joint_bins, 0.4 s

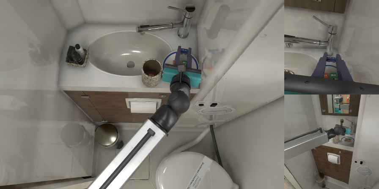R joints -5 95 374 -137 41 -49, 1137 218 133, 75 52 -41, 57 -82 0, 28. Torso joints 658. Camera 713 8 999, 20 21 -96, 72 -69 0

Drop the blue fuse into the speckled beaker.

119 145 101 80 170 171 45 128
